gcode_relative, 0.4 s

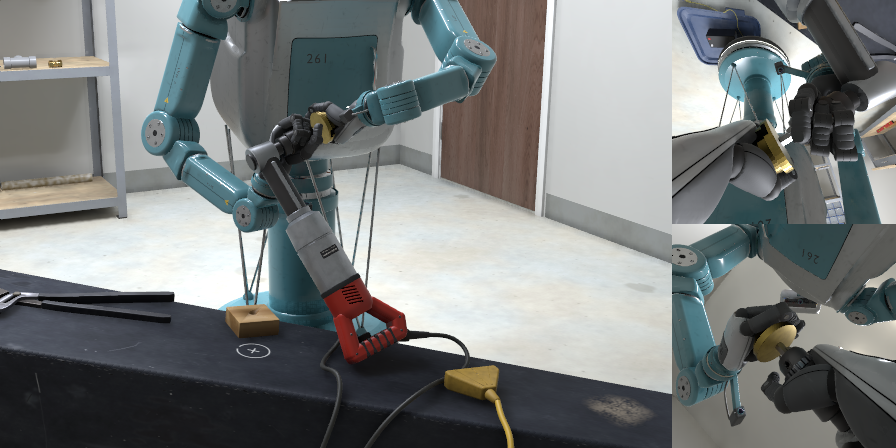R 428 -177 809, 85 18 49, -52 14 85, 0, tips 40 54 106, 19 34 79, 5 36 78. L 326 -131 822, -83 -47 31, 46 -25 85, 0, tips 26 -53 110, 22 -51 96, 6 -31 73. Camera 1962 -900 1101, -86 43 -27, 45 89 0

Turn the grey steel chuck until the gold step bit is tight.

T1 M100 (thumb) -0.4 -0.2 1.1
T2 G91 G1 X-2.2 Y1.3 Z-4.3 A1.5 B-5.7 C-1.7 S0.0
T2 M100 (thumb) -0.9 -0.1 -1.2
